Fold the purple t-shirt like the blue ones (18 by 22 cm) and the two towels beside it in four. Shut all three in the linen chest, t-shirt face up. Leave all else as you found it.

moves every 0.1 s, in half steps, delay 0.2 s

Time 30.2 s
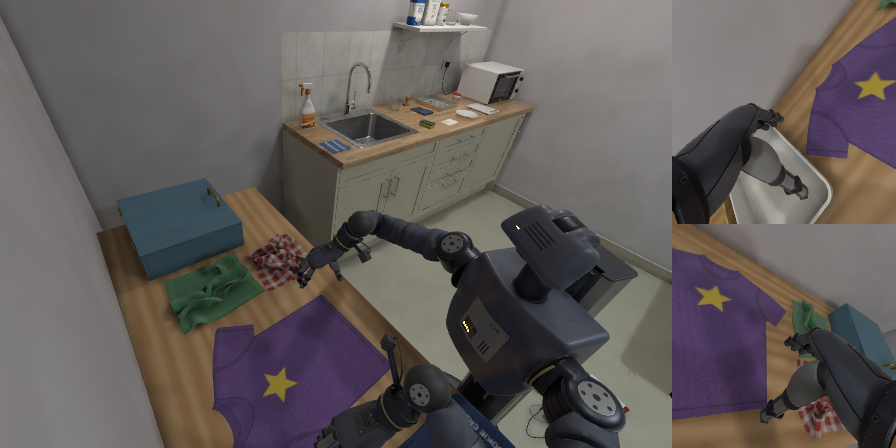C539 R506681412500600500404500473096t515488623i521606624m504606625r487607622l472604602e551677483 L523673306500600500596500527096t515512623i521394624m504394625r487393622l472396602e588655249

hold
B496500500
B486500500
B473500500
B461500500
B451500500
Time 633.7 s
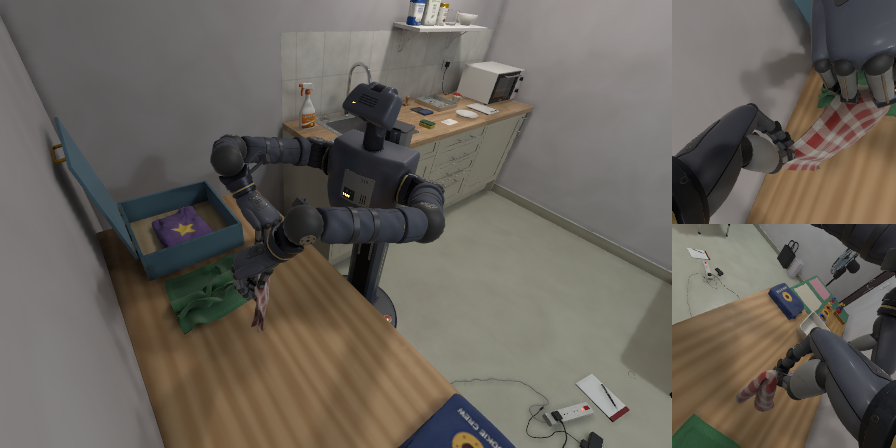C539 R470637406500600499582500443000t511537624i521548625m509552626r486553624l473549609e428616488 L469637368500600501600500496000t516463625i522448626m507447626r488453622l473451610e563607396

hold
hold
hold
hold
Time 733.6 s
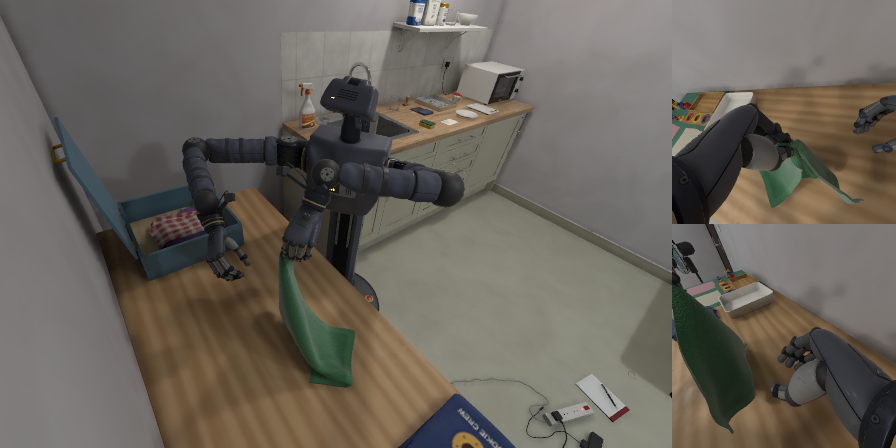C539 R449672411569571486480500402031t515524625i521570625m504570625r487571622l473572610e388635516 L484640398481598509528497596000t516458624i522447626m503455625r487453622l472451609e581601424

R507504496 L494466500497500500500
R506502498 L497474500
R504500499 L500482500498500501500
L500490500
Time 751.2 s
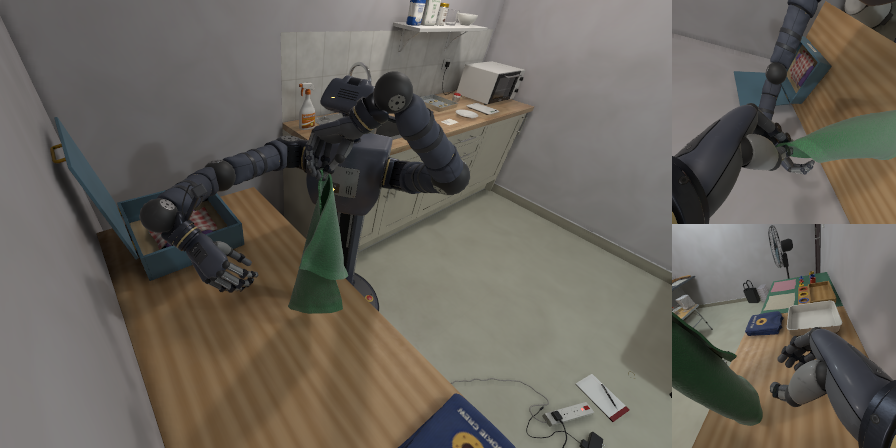C539 R463638380567567532544500410031t515524625i521570625m504570625r487571622l473572610e424626462 L502586405470586458570490429000t516456623i522447626m503455625r487453622l472451609e583594428

hold
hold
hold
hold
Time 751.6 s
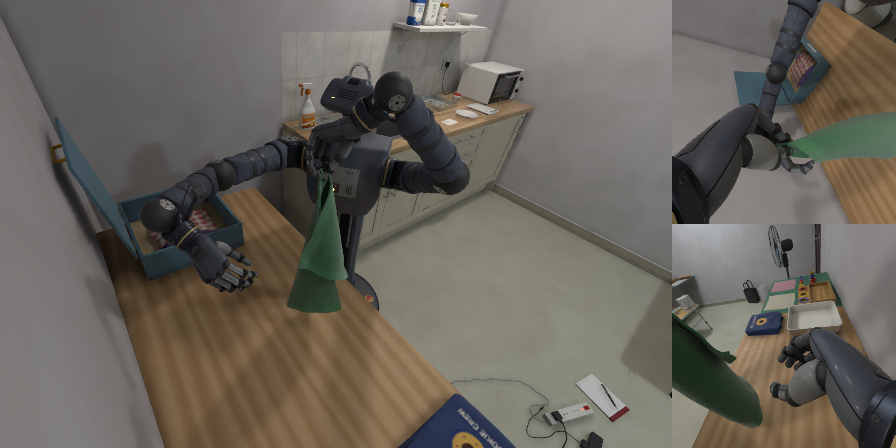C539 R463638380567567532543500410031t515524625i521570625m504570625r487571622l473572610e424626462 L502586405470586458570490429000t516456623i522447626m503455625r487453622l472451609e583594428

hold
hold
hold
hold
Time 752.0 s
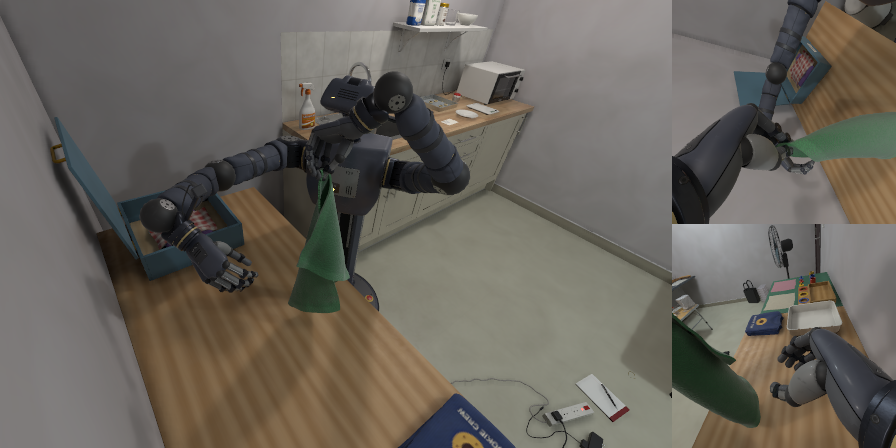C539 R463638380567567532543500410031t515524625i521570625m504570625r487571622l473572610e424626462 L502586405470586458570490429000t516456623i522447626m503455625r487453622l472451609e583594428

hold
hold
hold
hold
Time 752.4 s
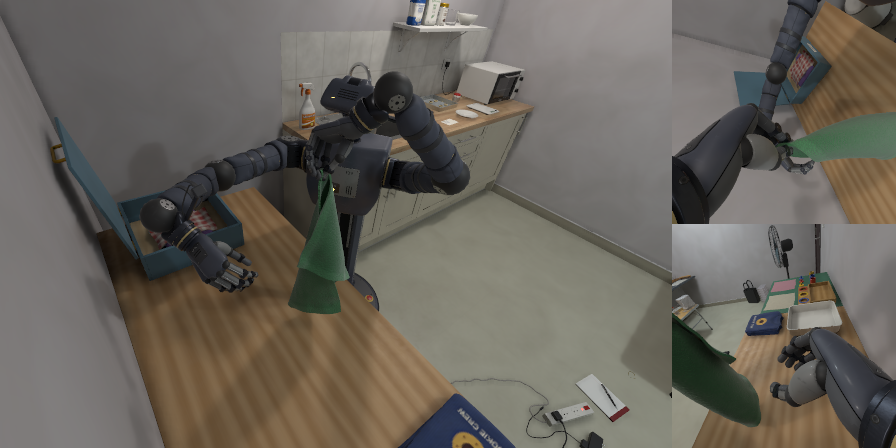C539 R463638380567567532543500410031t515524625i521570625m504570625r487571622l473572610e424626462 L502586405470586458570490429000t516456623i522447626m503455625r487453622l472451609e583594428

hold
hold
hold
hold
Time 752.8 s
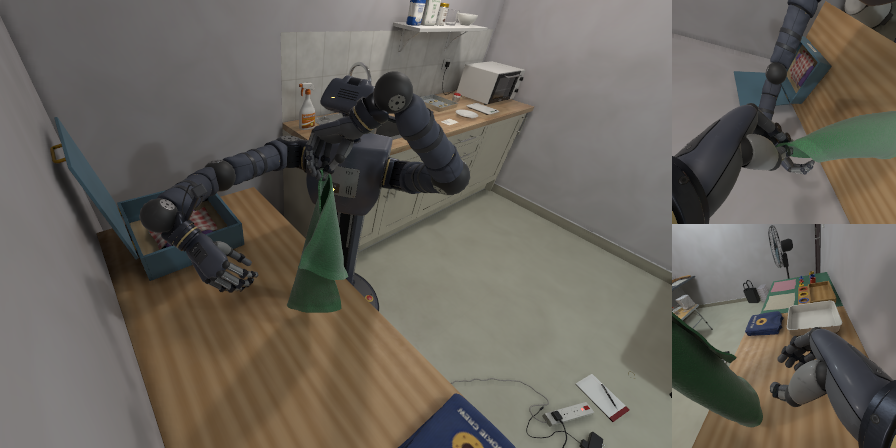C539 R463638380567567532544500410031t515524625i521570625m504570625r487571622l473572610e424626462 L502586405470586458570490429000t516456623i522447626m503455625r487453622l472451609e583594428

hold
hold
hold
hold
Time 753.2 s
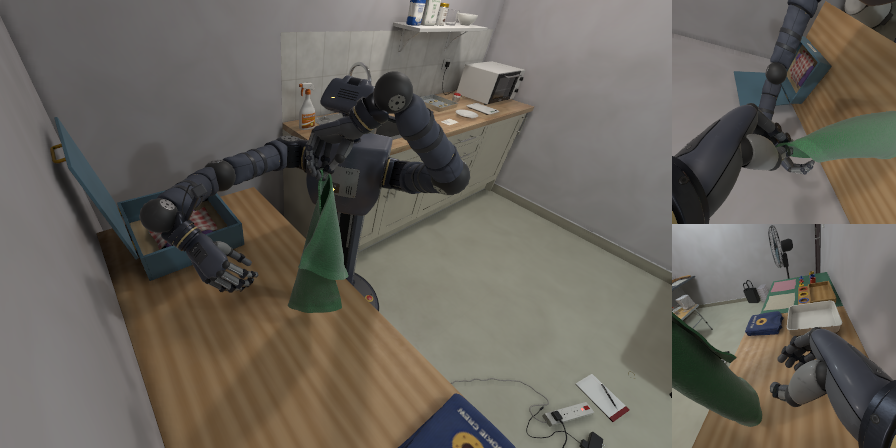C539 R463638380567567532544500410031t515524625i521570625m504570625r487571622l473572610e424626462 L502586405470586458570490429000t516456623i522447626m503455625r487453622l472451609e583594428

hold
hold
hold
hold
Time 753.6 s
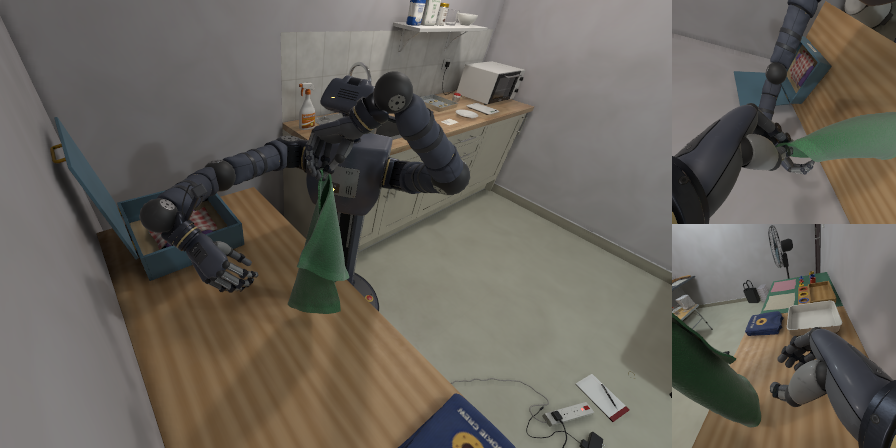C539 R463638380567567532544500410031t515524625i521570625m504570625r487571622l473572610e424626462 L502586405470586458570490429000t516456623i522447626m503455625r487453622l472451609e583594428

R508500501e500494500
R520502501502498499500e502496499 Le503496503
R528502502502496499500e505502496
R535506501500496497500e503504495
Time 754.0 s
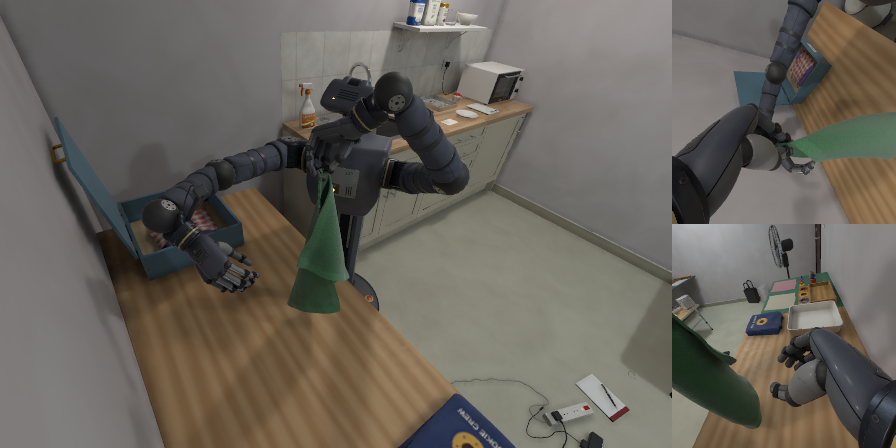C539 R465638380567567533544500410031t515524625i521570625m504570625r487571622l473572610e425625462 L502586406471586458570490429000t516456623i522447626m503455625r487453622l472451609e583593429

R540508500500496497500
R538506501502496499500
R539506503502496499500
R539506503502496496500
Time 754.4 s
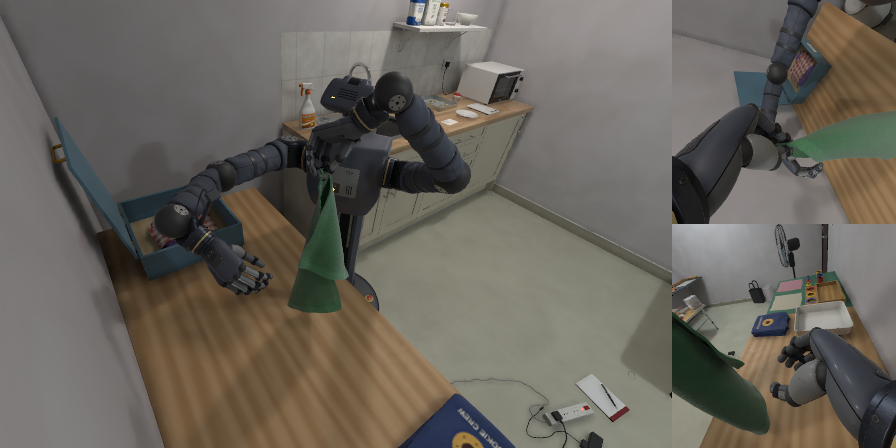C539 R472639380567566535547500412031t515524625i521570625m504570625r487571622l473572610e425626461 L502586405470586458570490429000t516456623i522447626m503455625r487453622l472451609e584593429

R539506503502496496500
R538506501502496499500
R538506501502496499500
R538506501500496497500
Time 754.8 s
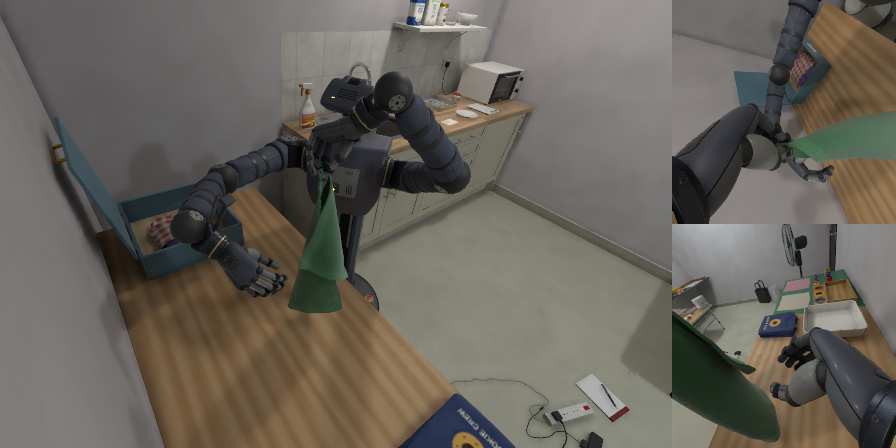C539 R482641381567564539550500413031t515524625i521570625m504570625r487571622l473572610e428628459 L502586405470586458570490429000t516456623i522447626m503455625r487453622l472451609e584593429

R535506501500496497500
R530504501
R521502500502498499500
R514502501
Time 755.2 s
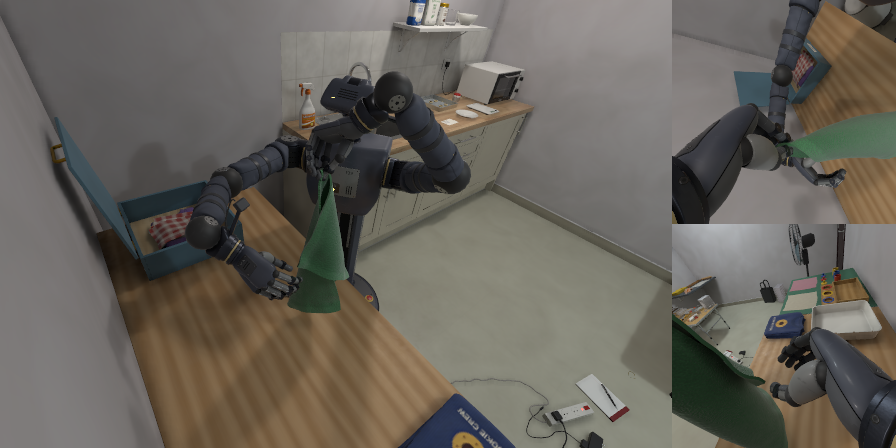C539 R489642381567562541552500415031t515524625i521570625m504570625r487571622l473572610e430630458 L502586405470586458570490429000t516456623i522447626m503455625r487453622l472451609e584593429

R508502501
hold
hold
hold
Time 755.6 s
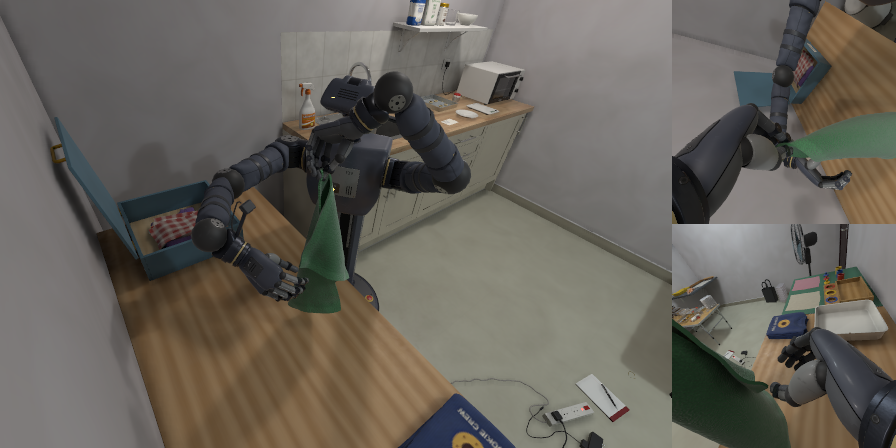C539 R491642381567562542553500415031t515524625i521570625m504570625r487571622l473572610e432630457 L502586405470586458570490429000t516456623i522447626m503455625r487453622l472451609e584593429

hold
hold
hold
hold
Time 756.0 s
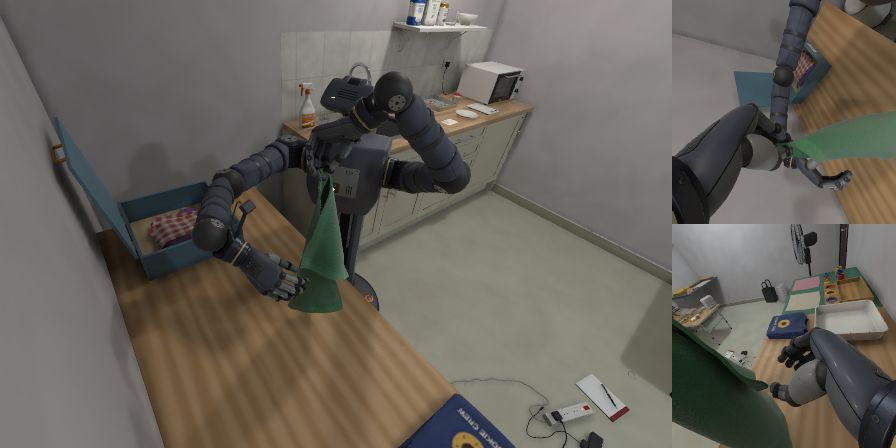C539 R491642381567562542553500415031t515524625i521570625m504570625r487571622l473572610e432630457 L502586405470586458570490429000t516456623i522447626m503455625r487453622l472451609e584593429

hold
hold
hold
hold
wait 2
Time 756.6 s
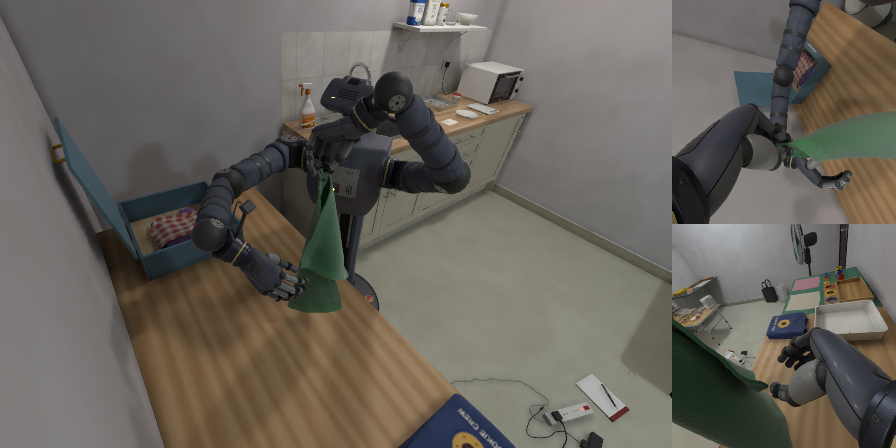C539 R491642381567562542553500415031t515524625i521570625m504570625r487571622l473572610e432630457 L502586405470586458570490429000t516456623i522447626m503455625r487453622l472451609e584593429

hold
hold
hold
R500498503t500502500m500499500r500499500
R498496507t501505499i500499500r500494500l499494500
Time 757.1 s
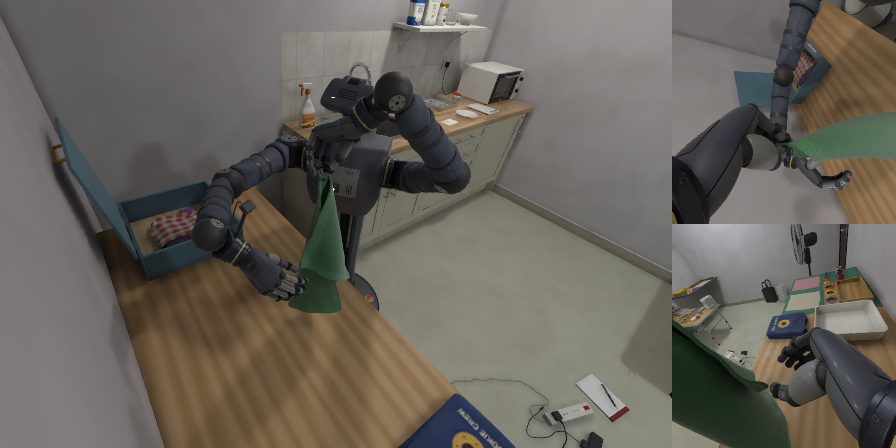C539 R491642381567562542553500415031t515524625i521570625m504570625r487571622l473572610e432630457 L502586405470586458570490429000t516456623i522447626m503455625r487453622l472451609e584593429

R498496510t502518495i500492498m500496499
R498496513t500503499i500499500m500499500
R496496514t501514496i500493498m500496499r500498500
R496496514t499493502i500501501m500499500r500501500l500501499e482494510
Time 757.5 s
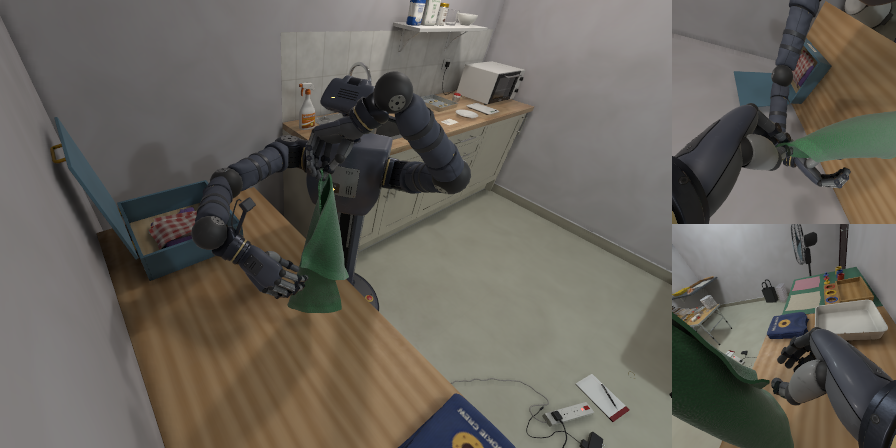C539 R491642382567562542553500415018t516534622i521566624m504568625r487565622l472567610e430630458 L502586405470586458570490429000t516456623i522447626m503455625r487453622l472451609e584593429

R496496511t500504500i500497500m500498500r500498500l500498499
R498496507t499491503i500502502m500500501r500502500l500502500
Ri500501501
hold
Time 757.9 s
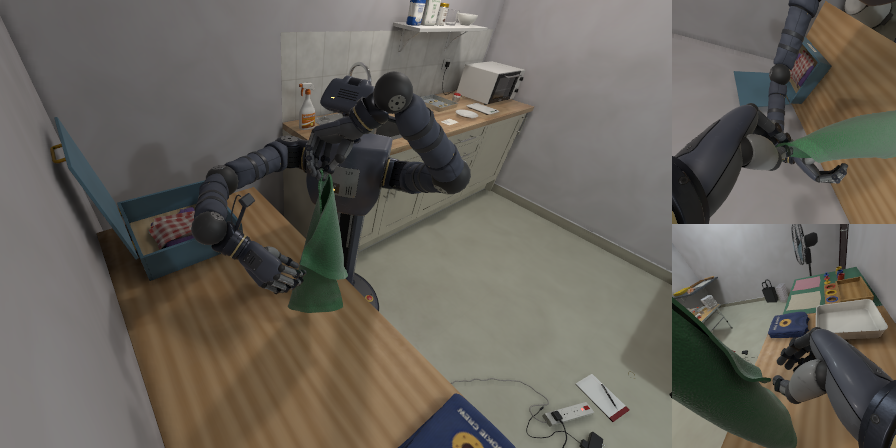C539 R490641385567562541553500415015t515534623i521564625m504566625r487564622l472566609e426629460 L502586406470586458570490429000t516456623i522447626m503455625r487453622l472451609e584593429

hold
hold
hold
hold
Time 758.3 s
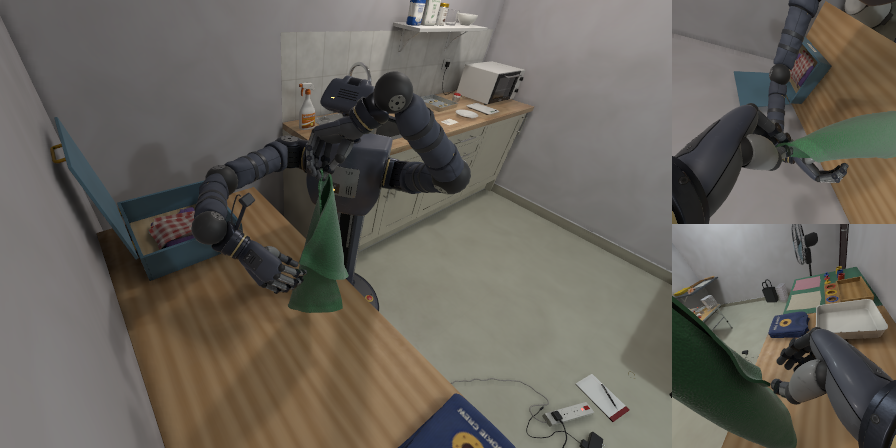C539 R490641385567562542553500415022t515529625i521566626m504566625r487567622l472569609e426630460 L502586405470586458570490429000t516456623i522447626m503455625r487453622l472451609e584593429

hold
hold
hold
hold
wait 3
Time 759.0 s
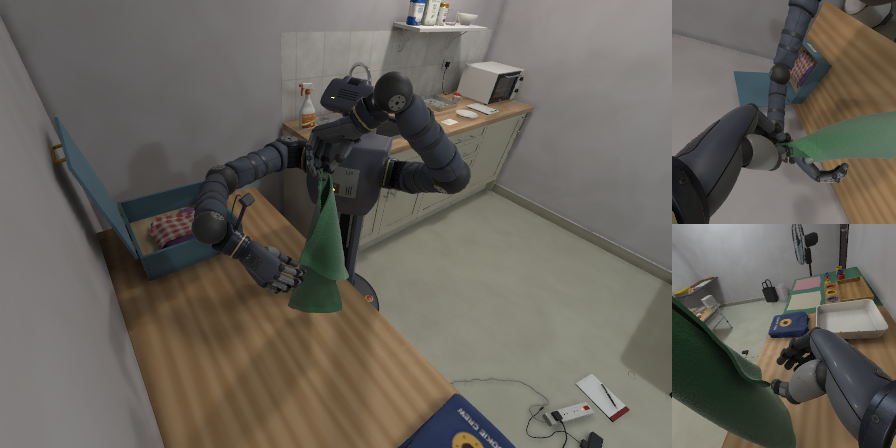C539 R490641385567562542553500415022t515528625i521566626m504566625r487567622l472569609e426630460 L502586405470586458570490429000t516456623i522447626m503455625r487453622l472451609e584593429

hold
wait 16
R497498497500492500500t500499500
R493494495500484500500t500497500i500502500m500502500r500502500l500502500
R493494495500482500500
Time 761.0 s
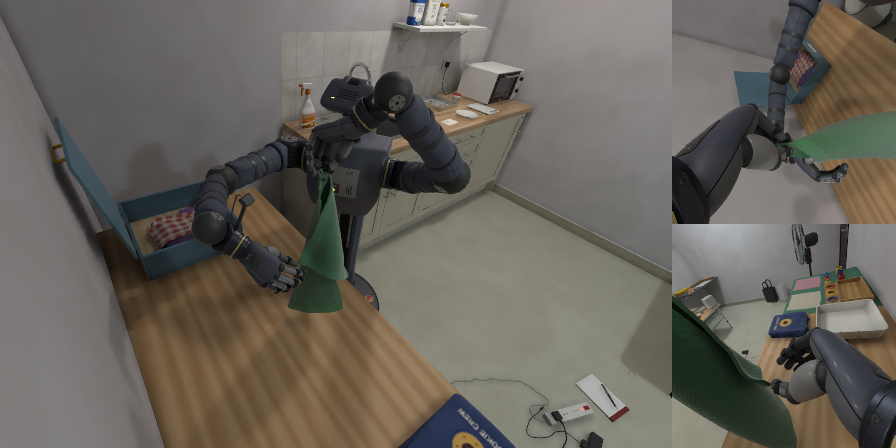C539 R490641385567562542553500415022t515528625i521566626m504566625r487567622l472569609e426630460 L502586405470586458570490429000t516456623i522447626m503455625r487453622l472451609e584593429

R493494495500482500500
R492494494500482500500
R495494497500484500500
R500496503500490500500
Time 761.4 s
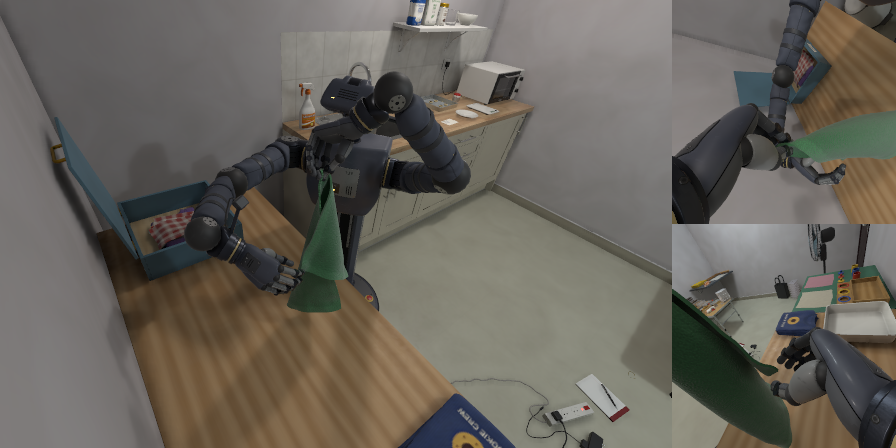C539 R488640384560562551565500424027t514526625i521568626m504568625r487568622l472570609e442626453 L502586405471586458570490429000t516456623i522447626m503455625r487453622l472451609e584593429

hold
hold
hold
hold
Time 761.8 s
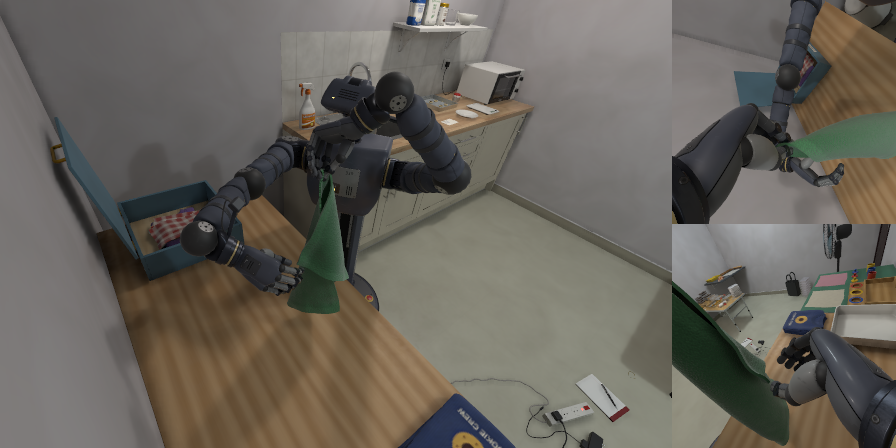C539 R488639384557562554569500428027t514526625i521568626m504568625r487568622l472570609e449625451 L502586405470586458570490429000t516456623i522447626m503455625r487453622l472451609e584593429

hold
R500500500
hold
hold
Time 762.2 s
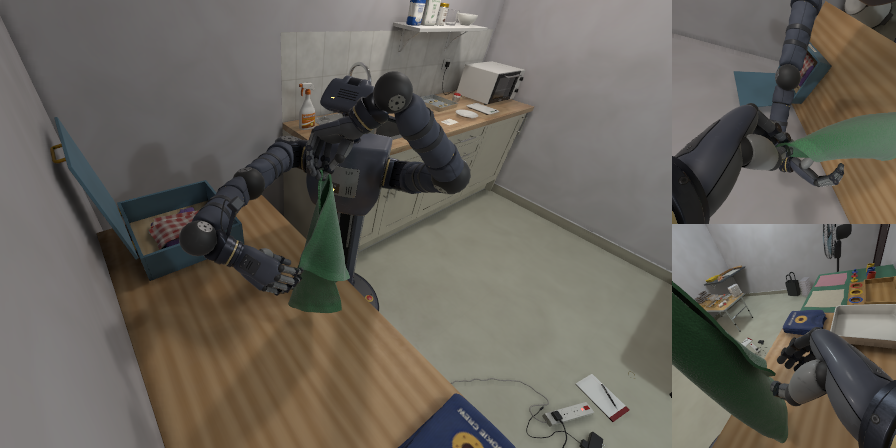C539 R488639384557562554569500428027t514526625i521568626m504568625r487568622l472570609e449625451 L502586405470586458570490429000t516456623i522447626m503455625r487453622l472451609e584593429

hold
hold
hold
hold
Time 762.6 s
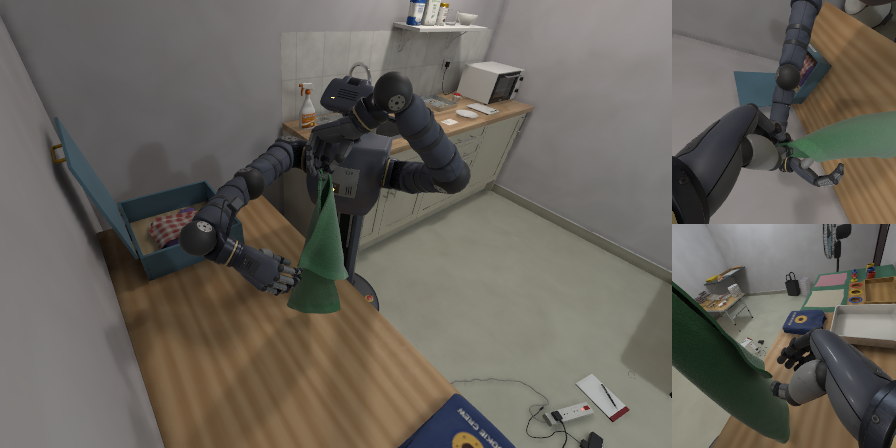C539 R487639384557562554569500428027t514526625i521568626m504568625r487568622l472570609e449625451 L502586405470586458570490429000t516456623i522447626m503455625r487453622l472451609e584593429

hold
hold
hold
hold
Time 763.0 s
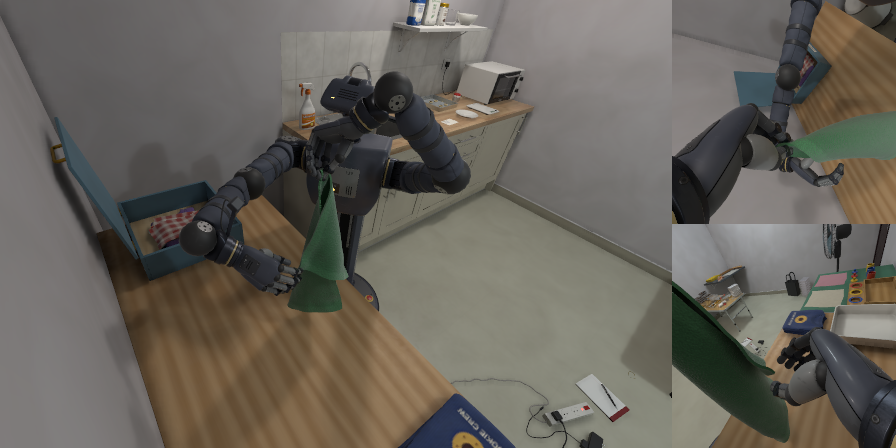C539 R487639384557562554569500428027t514526625i521568626m504568625r487568622l472570609e449625451 L502586405470586458570490429000t516456623i522447626m503455625r487453622l472451609e584593429

hold
hold
hold
hold
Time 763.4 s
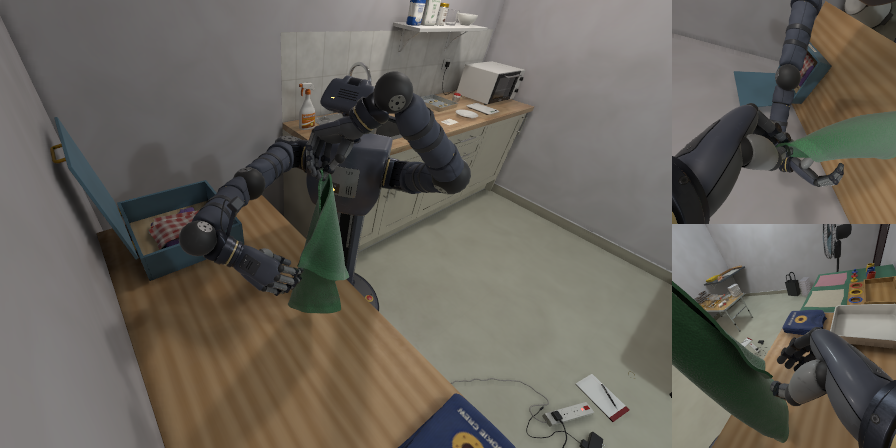C539 R487639384557562554569500428027t514526625i521568626m504568625r487568622l472570609e449625451 L502586405470586458570490429000t516456623i522447626m503455625r487453622l472451609e584593429

hold
R504498502
R508496506
R511496509
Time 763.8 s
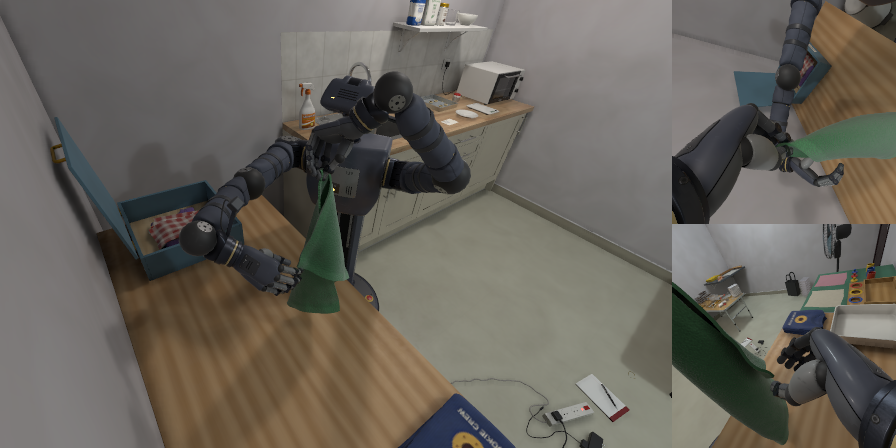C539 R488639384557562554569500428027t514526625i521568626m504568625r487568622l472570609e448625451 L502586405470586458570490429000t516456623i522447626m503455625r487453622l472451609e584593429

R512496511
R515498514
R516500515
R515504514
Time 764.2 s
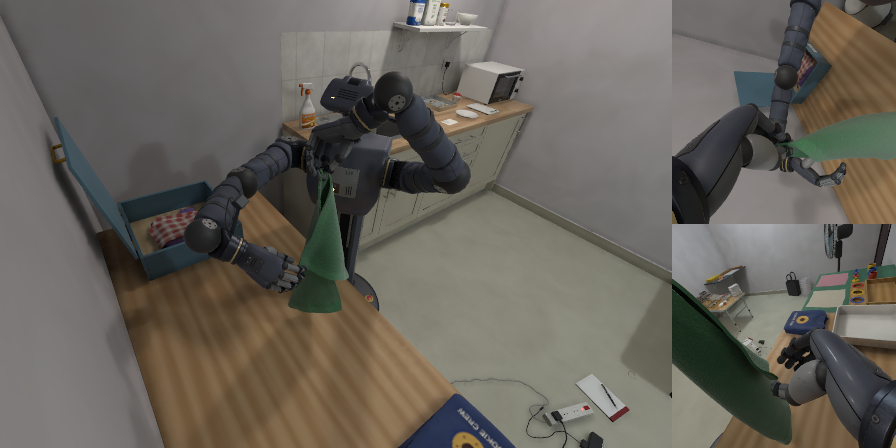C539 R490638386557562554569500428027t514526625i521568626m504568625r487568622l472570609e440627453 L502586405470586458570490429000t516456623i522447626m503455625r487453622l472451609e584593429

R513506512
R512508511
R510512512
R509512511
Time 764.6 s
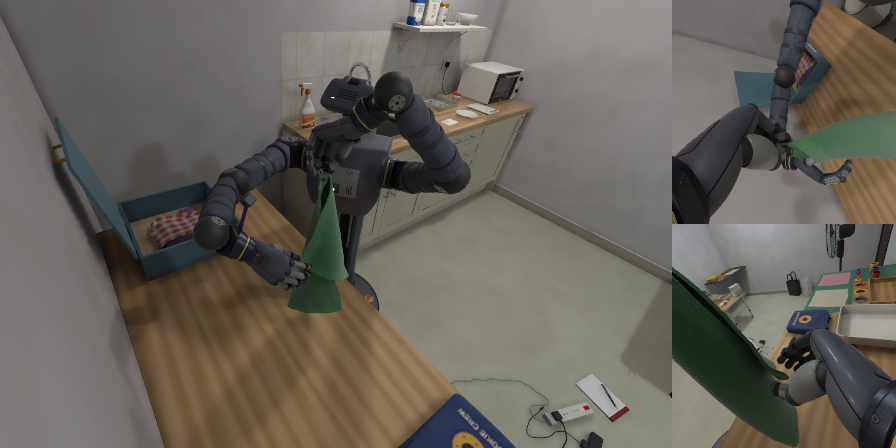C539 R493639389557562554569500428027t514526625i521568626m504568625r487568622l472570609e435629455 L502586405470586458570490429000t516456623i522447626m503455625r487453622l472451609e584593429

R507510508
R507508505e493498504
R504506505
hold
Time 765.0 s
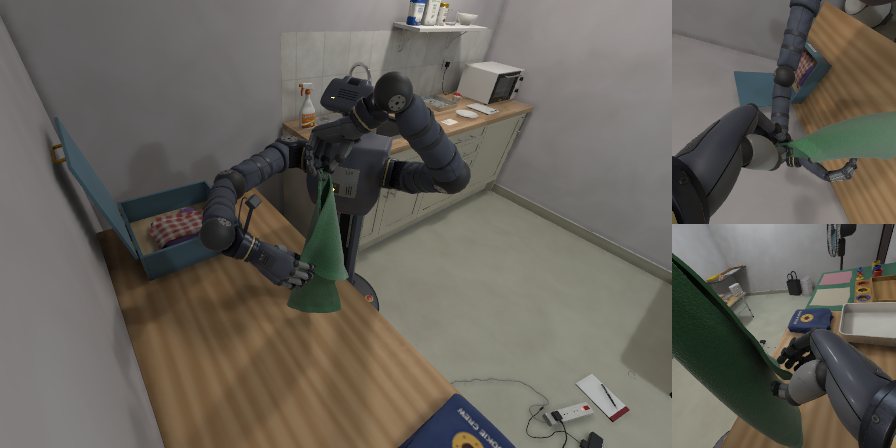C539 R495642391557562554569500428027t514526625i521568626m504568625r487568622l472570609e433631456 L502586405470586458570490429000t516456623i522447626m503455625r487453622l472451609e584593429

hold
R500500500
hold
hold
hold
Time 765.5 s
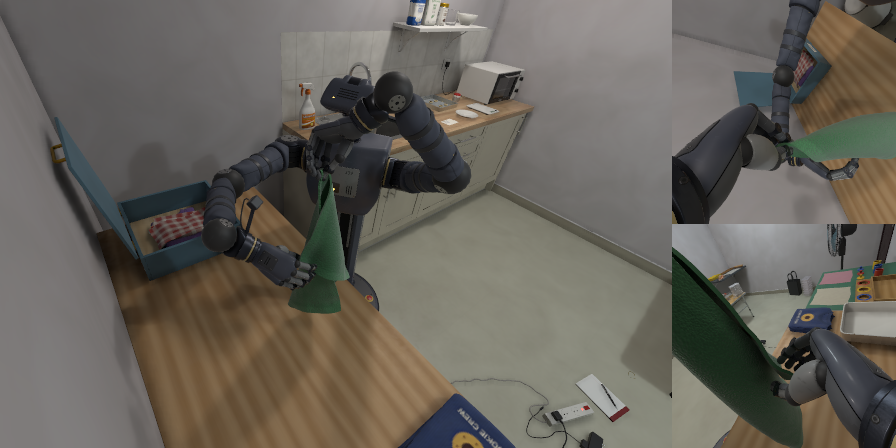C539 R496643391557562554569500428027t514526625i521568626m504568625r487568622l472570609e432630457 L502586405470586458570490429000t515456623i522447626m503455625r487453622l472451609e584593429

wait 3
Rt501506500i500494500m500495500r500494500l500495500
hold
Rt500506500i500493500m500495500r500494500l500494500
Rt500505500i500493500m500495500r500494500l500494500
Rt500505500i500493500m500495500r500494500l500494500
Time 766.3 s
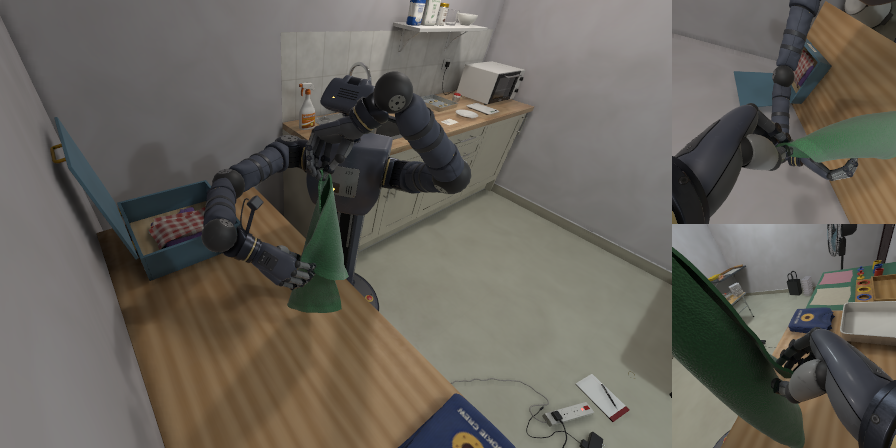C539 R496643391557562554569500428017t515530625i521563626m504564626r487563622l472566609e432630457 L502586405470586458570490429000t515456623i522447626m503455625r487453622l472451609e584593429

Rt500505500i500493500m500495500r500494500l500494500
Rt500505500i500493500m500494500r500494500l500494500
Rt500505500i500493499m500494500r500494500l500494500
Rt500506500i500493498m500494500r500494500l500494500
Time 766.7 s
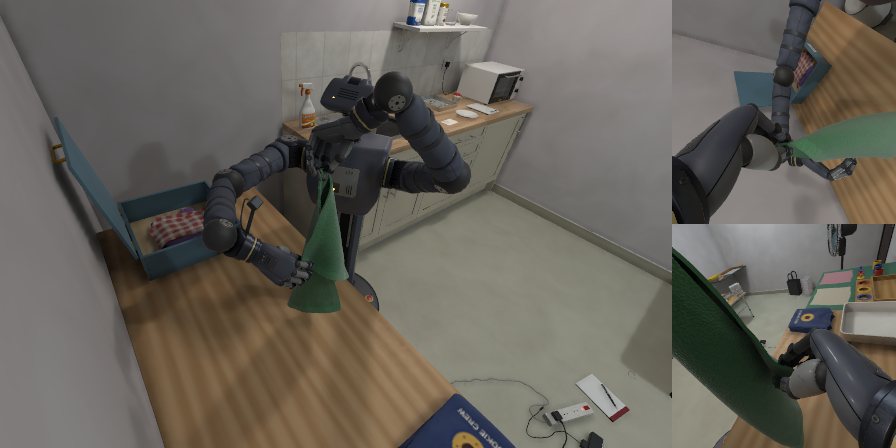C539 R496643391557562554569500428005t515536625i521555626m504558626r487557622l472559610e432630457 L502586405470586458570490429000t515456623i522447626m503455625r487453622l472451609e584593429

Rt500507499m500494499r500494499l501494500
Rt500508499m500494499r500495499l501495500
Rt501510497i499494498m500498499
Rt503527489i498485494m500493496
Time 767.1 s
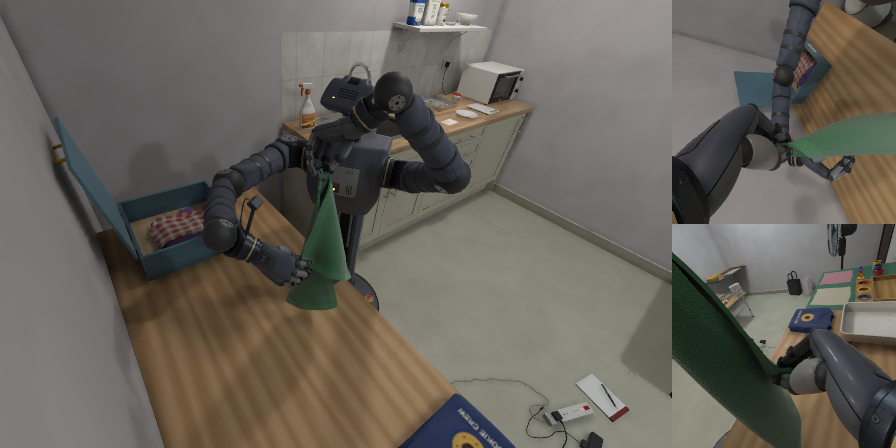C539 R496643391557562554569500428000t515537626i522552626m504552626r487549622l472552610e432630457 L502586405470586458570490429000t515456623i522447626m503455625r487453622l472451609e584593429

Rt506542477i497477489m501489493
Rt507546471i496474486m501487492
Rt507545472
Rt507544473m500487493
